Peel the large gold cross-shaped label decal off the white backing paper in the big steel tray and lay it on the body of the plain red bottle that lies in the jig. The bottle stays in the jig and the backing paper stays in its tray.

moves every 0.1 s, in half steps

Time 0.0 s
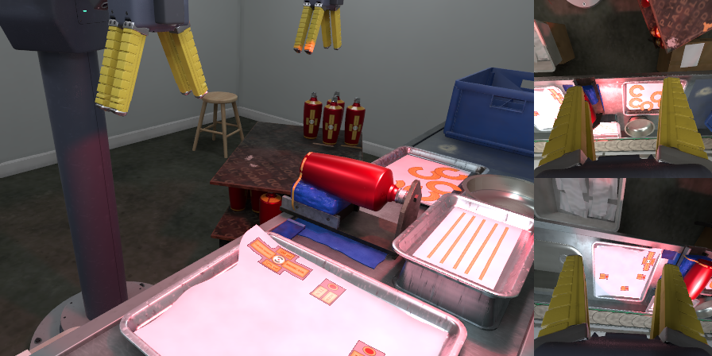C525 R463540389500600500561500580110e478483474 L535535512500600500561500580110e495492588

R500500500500500500460
R516510496500514500460
R541524488500534500460
R564538483500548500500
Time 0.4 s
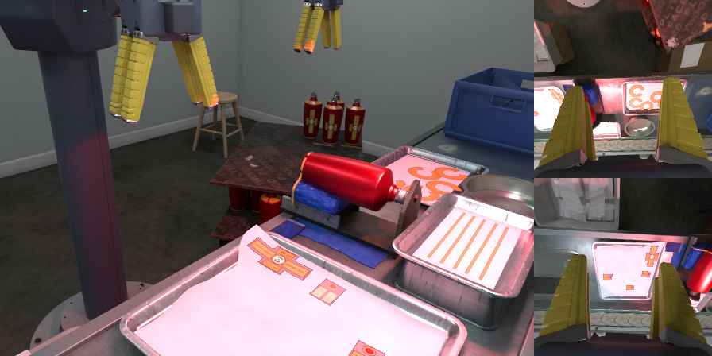C525 R469543387500600500573500569096e478483474 L535535512500600500561500580110e495492588

R571544481500552500460
R577552481499552499460
R584562480499552499460
R588574479499552499460
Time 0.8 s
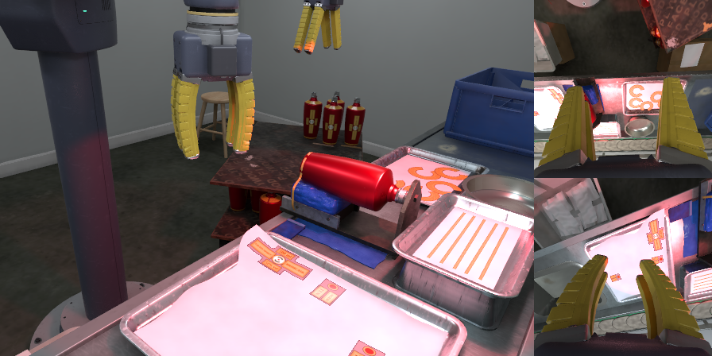C525 R484553384499600500592501540049e478486469 L535535512500600500560500580110e495492588

R589586477499554499460
R587596480499554499464
R581602486500552497500
R569604488500552497500
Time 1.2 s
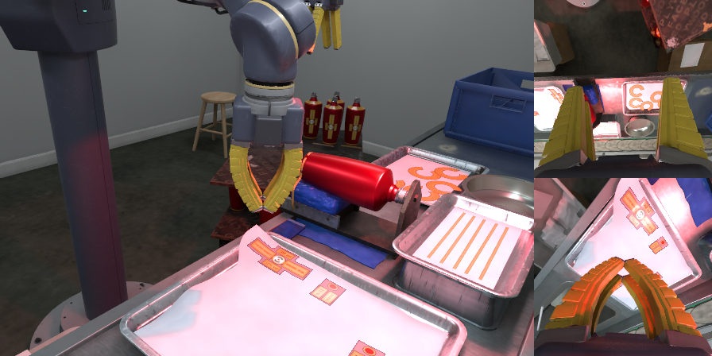C525 R502573379499600501600501502000e476496459 L535535512500600500561500580110e495492588

R561604491497552497500
R548598495497552497500
R537592498500552497500
R527584499500552497500
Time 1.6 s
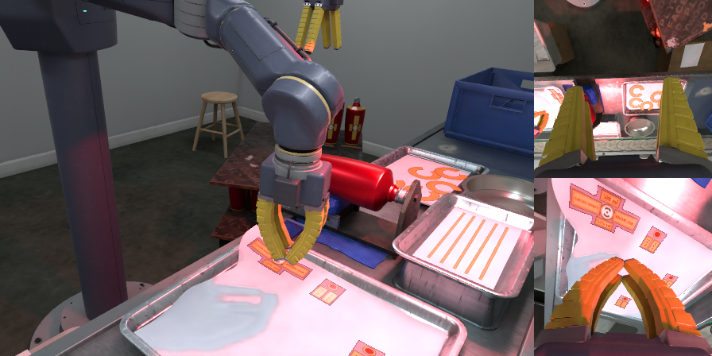C525 R513596378499600501591501459000e472510449 L535535512500600500560500580110e495492588

R520578500499552499500
R513556502499540499500
R506526500
R501506499500504497500
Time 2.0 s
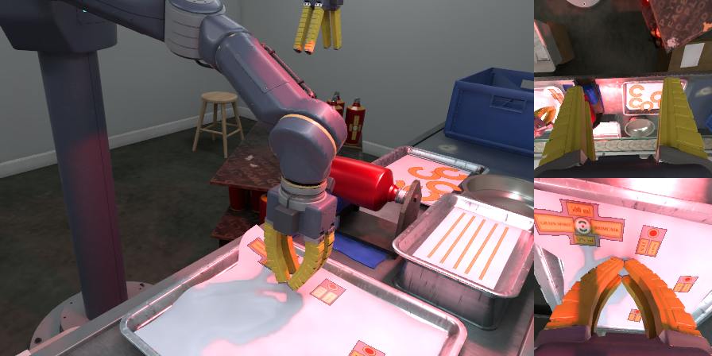C525 R516606378499600500580501440000e469518444 L535535512500600500561500580110e495492588

R500498500
hold
hold
R501504499
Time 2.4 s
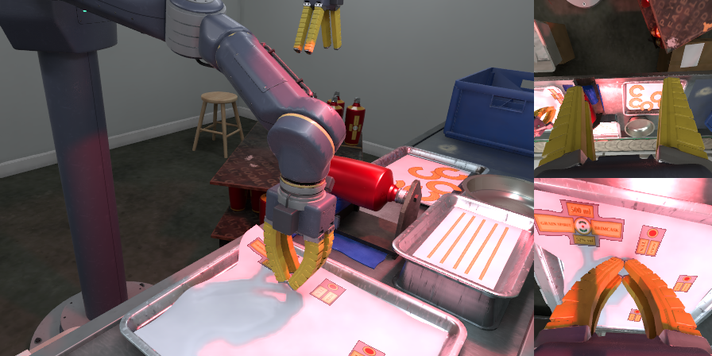C525 R516605378500600500580500440000e469518445 L535535512500600500560500580110e495492588

R503508497
R501510496
R501510496
R503510497
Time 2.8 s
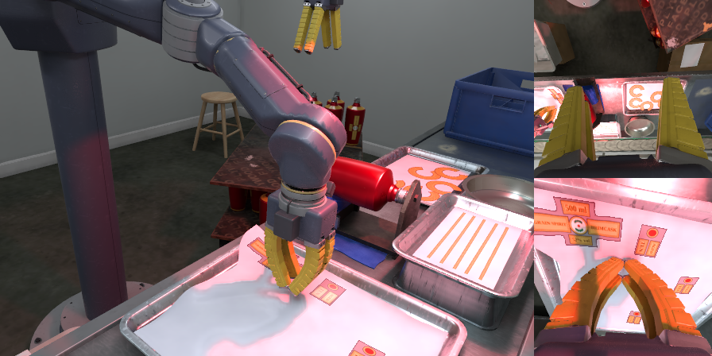C525 R516607377500600500580500440000e468519443 L535535512500600500561500580110e495492588

R504512499
R501512499
R501512499
R501512499
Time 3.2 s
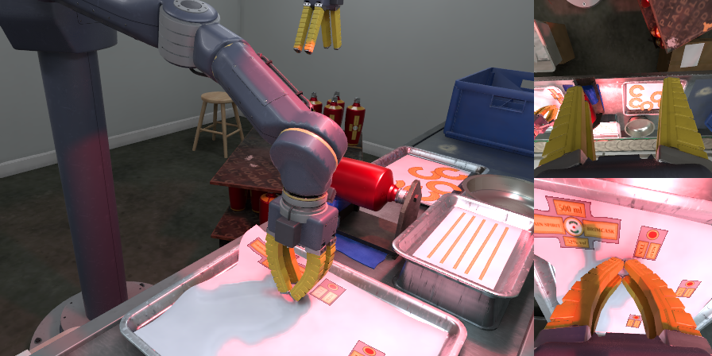C525 R517610377500600500580500440000e467521441 L535535512500600500560500580110e495492588

R501512499
R501510499
R500510500
R500512500
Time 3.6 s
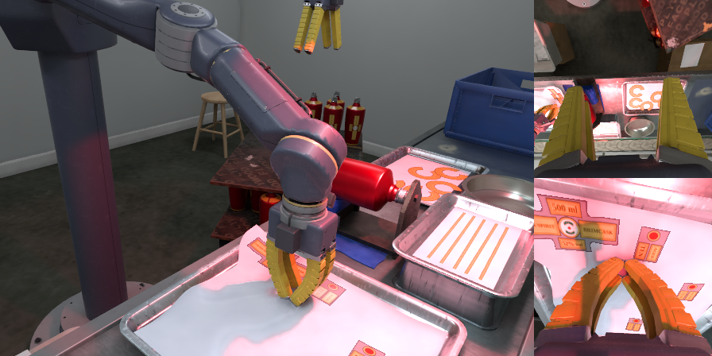C525 R517612377500600500580500440000e465523439 L535535512500600500561500580110e495492588

R500512500
R499512499
R500500500
hold
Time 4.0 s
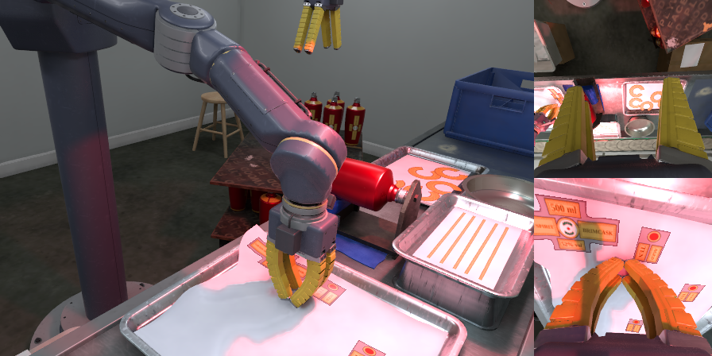C525 R517613377500600500580500440000e465523439 L535535512500600500560500580110e495492588

hold
hold
hold
hold
R494502503
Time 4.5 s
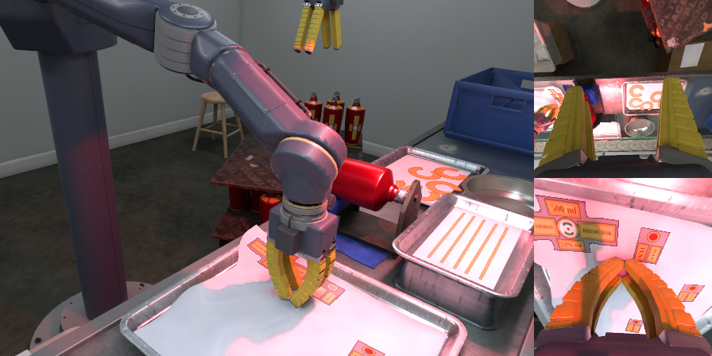C525 R517613377500600500580500440000e465523439 L535535512500600500561500580110e495492588

R491504506
R487504510
R486504511
R484504512
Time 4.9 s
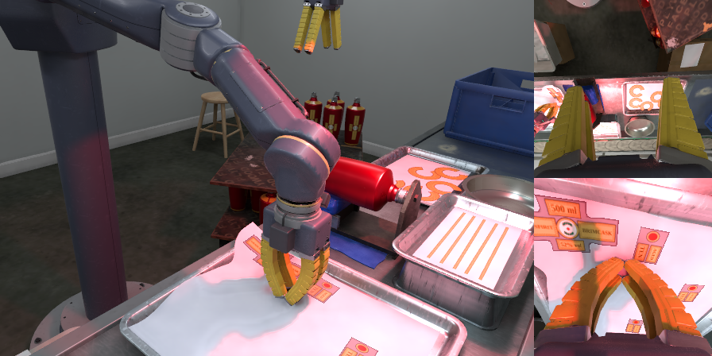C525 R515613378500600500580500440000e467523444 L535535512500600500561500580110e495492588

R484504512
R487504510
R491504508
R494504506
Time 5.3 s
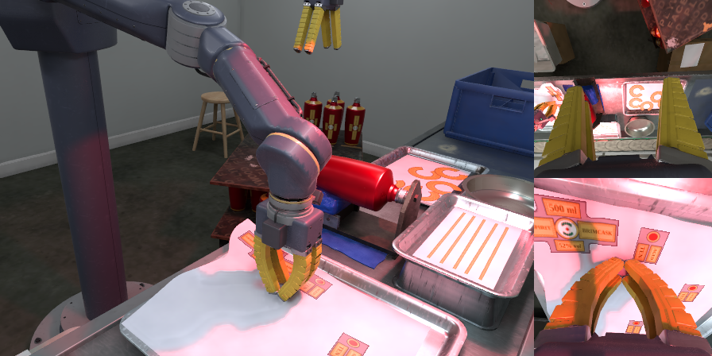C525 R512613380500600500580500440000e469522448 L535535512500600500560500580110e495492588

hold
hold
hold
R499484504500502500524
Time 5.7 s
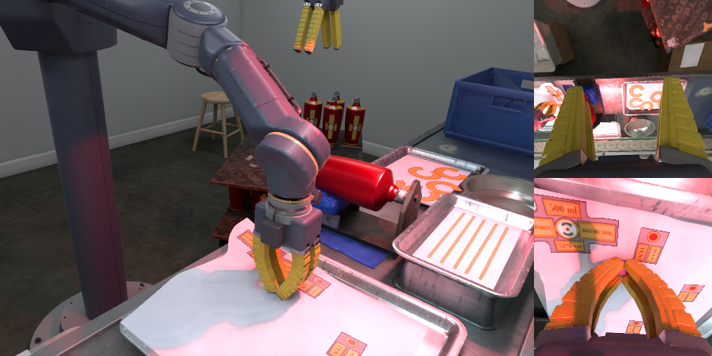C525 R512613381500600500580500440000e469522449 L535535512500600500561500580110e495492588

R496464510499502499500
R493450521
R484450532499502499500
R475452546
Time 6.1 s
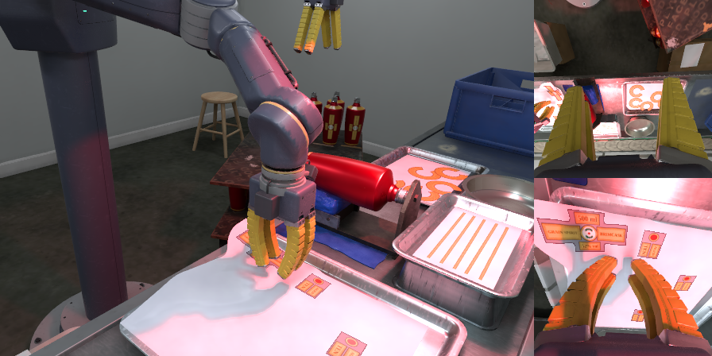C525 R509603386502600499579498438025e473515458 L535535512500600500560500580110e495492588

R468456562499502501500
R464466569499502501500
R464480572
R465496567500502500500
